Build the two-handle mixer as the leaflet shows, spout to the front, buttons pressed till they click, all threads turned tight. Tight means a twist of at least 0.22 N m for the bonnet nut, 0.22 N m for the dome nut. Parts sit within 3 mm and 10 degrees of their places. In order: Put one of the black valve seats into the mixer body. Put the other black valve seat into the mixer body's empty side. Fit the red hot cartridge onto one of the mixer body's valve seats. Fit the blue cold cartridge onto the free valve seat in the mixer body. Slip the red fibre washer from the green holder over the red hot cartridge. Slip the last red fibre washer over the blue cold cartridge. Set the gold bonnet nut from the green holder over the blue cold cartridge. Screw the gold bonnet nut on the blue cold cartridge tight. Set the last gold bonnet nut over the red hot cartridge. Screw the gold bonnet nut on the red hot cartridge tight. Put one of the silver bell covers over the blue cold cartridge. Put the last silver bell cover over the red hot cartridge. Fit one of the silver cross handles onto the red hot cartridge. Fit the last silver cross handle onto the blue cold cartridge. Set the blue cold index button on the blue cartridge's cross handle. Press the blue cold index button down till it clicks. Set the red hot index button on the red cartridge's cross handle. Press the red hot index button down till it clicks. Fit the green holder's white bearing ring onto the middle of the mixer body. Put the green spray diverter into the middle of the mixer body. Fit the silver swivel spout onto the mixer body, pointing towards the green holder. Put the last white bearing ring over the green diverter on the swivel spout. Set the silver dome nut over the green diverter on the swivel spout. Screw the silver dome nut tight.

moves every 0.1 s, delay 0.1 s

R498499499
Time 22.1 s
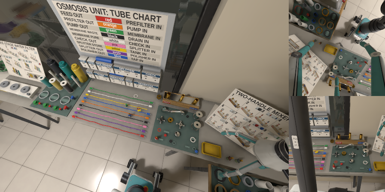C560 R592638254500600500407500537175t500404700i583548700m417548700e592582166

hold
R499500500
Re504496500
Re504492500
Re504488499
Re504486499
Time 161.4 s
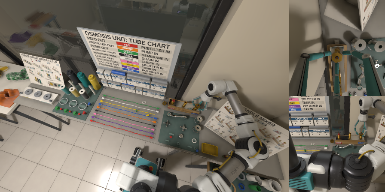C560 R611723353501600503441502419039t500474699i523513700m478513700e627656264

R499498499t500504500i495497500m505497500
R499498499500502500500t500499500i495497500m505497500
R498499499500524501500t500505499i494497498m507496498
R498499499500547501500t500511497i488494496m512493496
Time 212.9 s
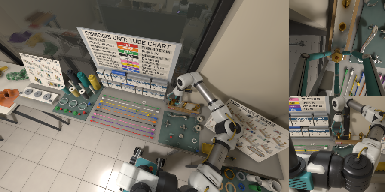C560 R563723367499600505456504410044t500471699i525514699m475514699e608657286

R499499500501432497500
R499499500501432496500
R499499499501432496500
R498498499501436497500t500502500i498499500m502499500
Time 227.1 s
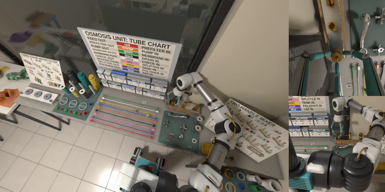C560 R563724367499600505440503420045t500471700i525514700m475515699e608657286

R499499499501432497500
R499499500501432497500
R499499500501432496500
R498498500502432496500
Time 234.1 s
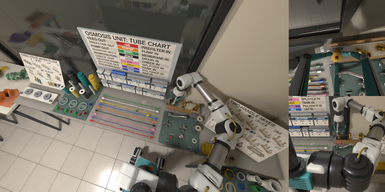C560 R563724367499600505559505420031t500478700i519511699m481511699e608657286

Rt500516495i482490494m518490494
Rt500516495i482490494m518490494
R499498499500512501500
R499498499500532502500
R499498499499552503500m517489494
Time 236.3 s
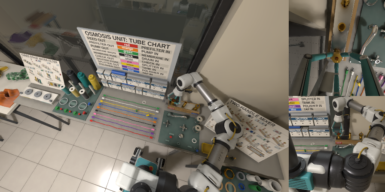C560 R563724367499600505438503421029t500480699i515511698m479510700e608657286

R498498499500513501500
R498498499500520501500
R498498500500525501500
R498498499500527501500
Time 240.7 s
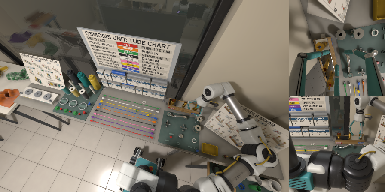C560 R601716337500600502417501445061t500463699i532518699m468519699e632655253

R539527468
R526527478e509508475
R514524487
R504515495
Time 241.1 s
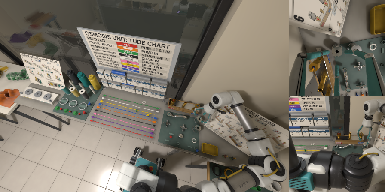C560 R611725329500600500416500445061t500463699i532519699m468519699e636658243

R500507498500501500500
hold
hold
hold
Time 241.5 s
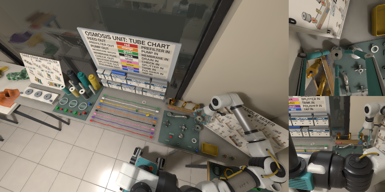C560 R612727329500600500416500446061t500463699i532519699m468519699e636659243

hold
R500507500
R500515500500499499500
R500521500
R499520500
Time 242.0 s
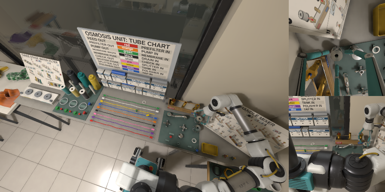C560 R612731329500600500416500445061t500463699i532519699m468519699e636660243

R499513499
R499506499500500500500
hold
hold
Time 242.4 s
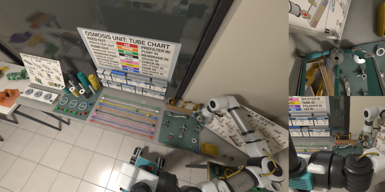C560 R613735329500600500416500445061t500463699i532519699m468519699e636662243

hold
Rt500504500i496498500m504498500
hold
Rt500504500i496498500m504498500
Rt500504500i496497500m504498500
Rt500504500i496497500m504498500
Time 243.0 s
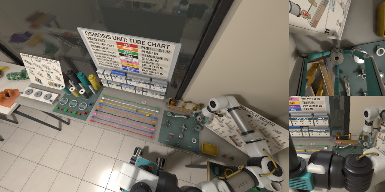C560 R612735329500600500416500445053t500467699i528517699m471517699e636662243

Rt500504500i496497500m504497500
Rt500504500i496498500m504497500
Rt500504500i496498500m504497500
Rt500502499i497498499m503498499
Rt500508498i489494497m511494497
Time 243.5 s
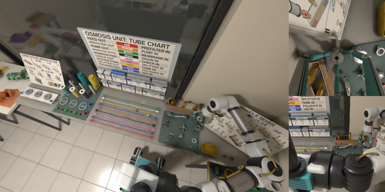C560 R612735329500600500416500445041t500473699i523513699m476514699e636662243

Rt500514496i481489494m519489494
Rt500516496i479488493m521488493
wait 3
Rm520487493
hold
hold
R499485500
R498471503
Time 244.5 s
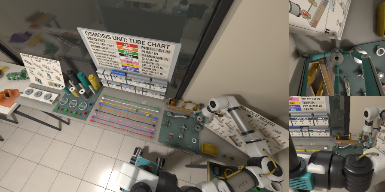C560 R612733329500600500416500445041t500473699i522513699m476514699e636661243

R498453513
R496445524
R496442538
R495445546
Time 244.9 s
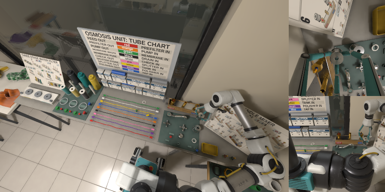C560 R612717337500600500416500445041t500473699i522513699m476514699e634656250

R495454549
R495464547
R496482537
R497499525
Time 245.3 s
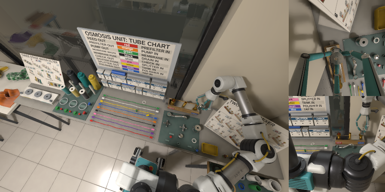C560 R611706350500600499416499445041t500473699i522513699m476514699e626650264

R498515513
R499524505
R499526501
R499524499
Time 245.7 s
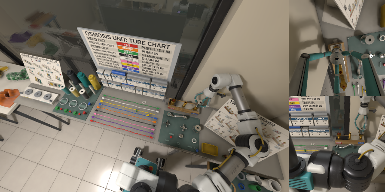C560 R611714354500600500416500445041t500473699i522513699m476514699e625653266

R499516499
hold
hold
hold
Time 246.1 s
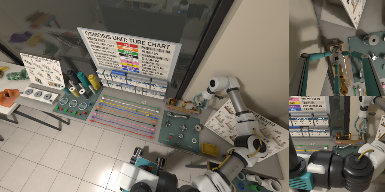C560 R611717354500600500416500445041t500473699i522513699m476514699e625655266

hold
R498500499
R498502499
R498504499
R499504499
R499503499
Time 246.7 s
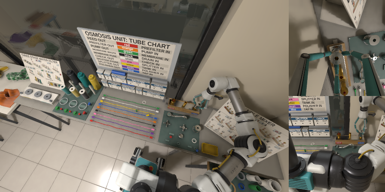C560 R611718354500600500416500445041t500473699i522513699m476514699e625655266

R499503499
R499503499
R499503499e500500501
R499503499e500499501
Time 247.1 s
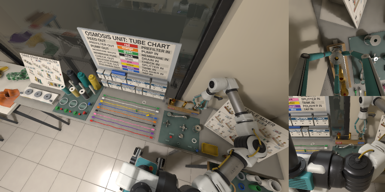C560 R611720354500600500416500445041t500473699i522513699m476514699e626656266

R498503499
R498503499
R498504499
R499505499
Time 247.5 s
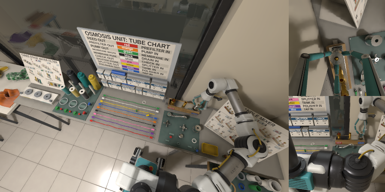C560 R611721353500600500416500445041t500473699i522513699m476514699e626656265

R499506500
R499505500
R498505499
R498503499
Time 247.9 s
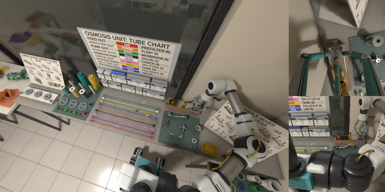C560 R611724353500600500416500445041t500473699i522513699m476514699e626657265

R498502499
hold
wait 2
Rt500511497i486491495m516491495
R499499499t500504499i495497499m505497499
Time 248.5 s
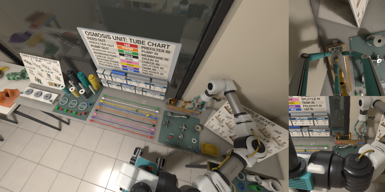C560 R611724353500600500416500445041t500473699i522513699m476514699e626657265

Rt500499500i501500500m499500500
Rt500499500i501501500m499501500
Rt500498500i501501500m498501500
Rt500498500i502501500m498501500
Rt500495500i505503500m496502500
Rt500496500
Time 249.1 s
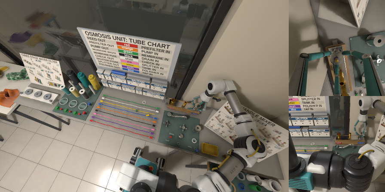C560 R611725353500600500416500445048t500469699i525514699m473516699e626657265

hold
Rt500499501
R498492499
R498480499
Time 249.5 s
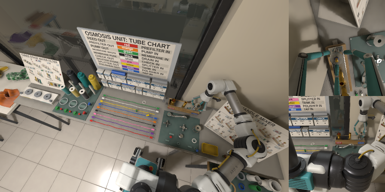C560 R611724353500600500416500445056t500466700i529517699m470517699e626657265

R498470498500501500500
R498466496
R496472485500502500500
R494482467500504500500
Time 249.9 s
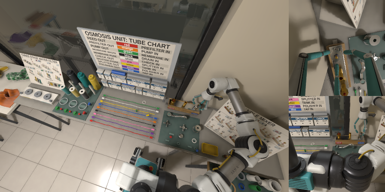C560 R611715352500600500416500446056t500465700i529517699m470517699e626653264

R492493450500506500500
R490503438500507500500
R489511433499507500500t500497500i503502500m497502500
R488516431499507500500
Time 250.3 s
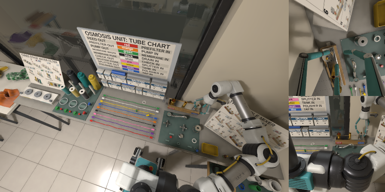C560 R609714338501600501413501451056t500465700i529517699m470517699e634654250

R489519434499507501500m498501500
R489522439499507501500
R491523451499506501500
R493523467
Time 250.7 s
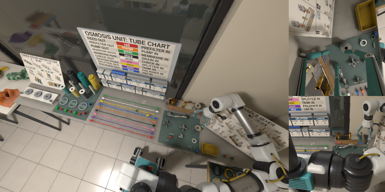C560 R605722315500600500409500459061t500463700i532518699m468519699e638658233

R496518483
R498511493499501500500
hold
hold
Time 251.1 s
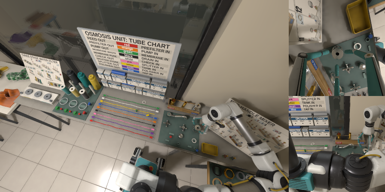C560 R604727311500600500408500461061t500463700i532518699m468519699e639660230

hold
R499504498e501499495
R499510496
R499514496
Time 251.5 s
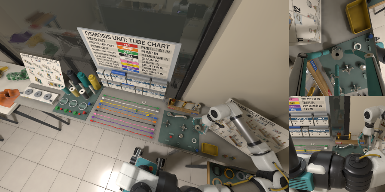C560 R604729310500600499408500461061t500463700i532518699m468519699e639659230

R499516497
R499515498
R499513499
R499507499501500500500
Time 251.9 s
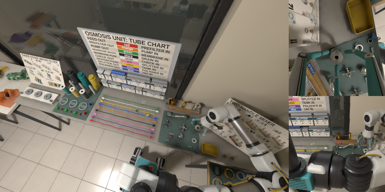C560 R605734310500600499408500461061t500463700i532518699m468519699e639661229

hold
hold
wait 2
Rt500505500i496498500m504498500
hold
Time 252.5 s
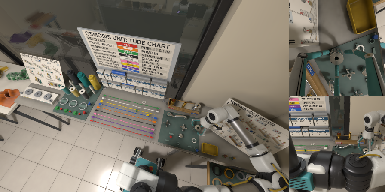C560 R605735310500600500408500461061t500463700i532518699m468519699e639661228

Rt500505500i496498500m504498500
Rt500506500i496498500m504498500
Ri496498500m504498500
Rt500506500i496498500m504498500
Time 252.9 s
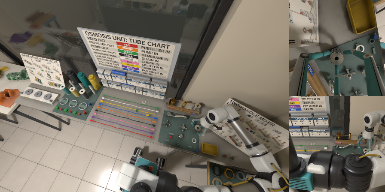C560 R605735310500600500408500461047t500471700i526515699m474516699e639661228

Rt500506500i496498500m504497500
Rt500501500i496498500m499500500
Rt500502499i499499500m501498500
Rt500508497i492494497m509494497
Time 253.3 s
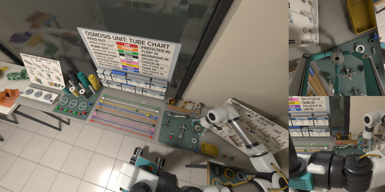C560 R605735310500600500408500461044t500473700i524514700m474516700e639661228

Rt500515496i485490495m518489495
Rt500519495i480487493m523486493
Ri480488493m522486493
Rt500517495
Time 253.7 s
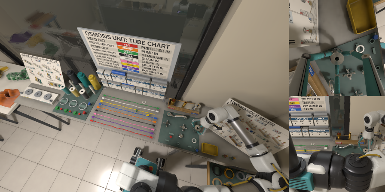C560 R605735310500600500408500461041t500475699i523513699m476516699e639661228

hold
hold
R498488501
R496476503500502500500
R488464515500505500500
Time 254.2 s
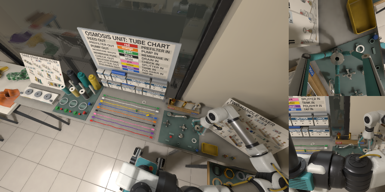C560 R604734310500600500408500461041t500475699i523513699m476516699e639661229

R478459526500509500500
R469460539500511500500
R464463546500512500500i479489494m521485493e484486556
R461468549500511500500e480484558
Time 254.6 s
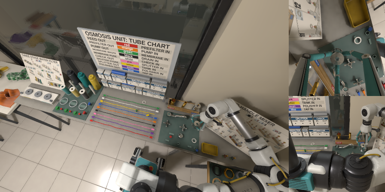C560 R598721319500600500405500470041t500475699i523513699m476516699e636657242

R460471550500511499500e477485557
R460474551500511499500
R459477551500512500500
R459479552500512500500
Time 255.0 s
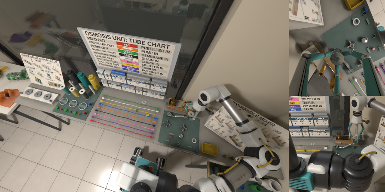C560 R585711337500600499401500484041t500475699i522514699m476515699e628652262

R458481553501512500500
R458483553501512500500
R459485553501513500500
R462489548501512500500
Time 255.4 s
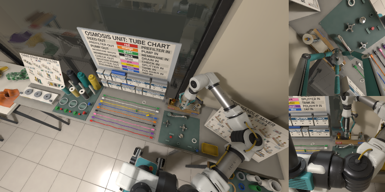C560 R572706355500600499400500498041t500475699i522514699m476515699e615649279

R467495542501512499500
R476504529501509499500
R485513517501506500500
R493521507501503500500
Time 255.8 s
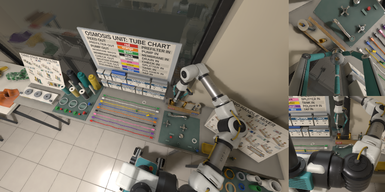C560 R564706366500600499400500509041t500475699i522514699m475515699e605648288

R497525502
R498525500
R499522499
R498515499
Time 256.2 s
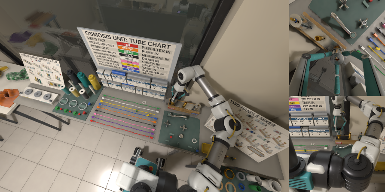C560 R563715367500600500401500510041t500475699i522514699m475515699e605652289

hold
hold
hold
hold
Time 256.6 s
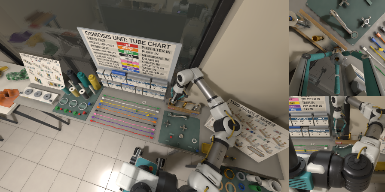C560 R563717367500600500401500510041t500475699i522514699m475515699e605653289

R499499499
R500500499t500516496i479489493m521485493
R500501498
R500502498
R500502498
R500503499
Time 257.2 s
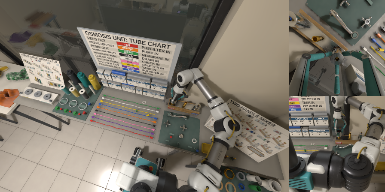C560 R564718366500600500401500510041t500475699i522514699m475515699e606653288

R500503499
R499503499
R499503499
R499504499
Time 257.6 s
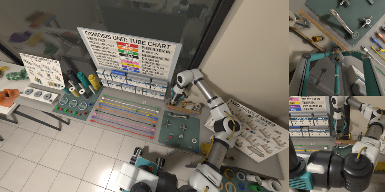C560 R564719367500600500401500510041t500475699i522514699m475515699e606654288

R499504499
R499504499
R499504499
R499504499
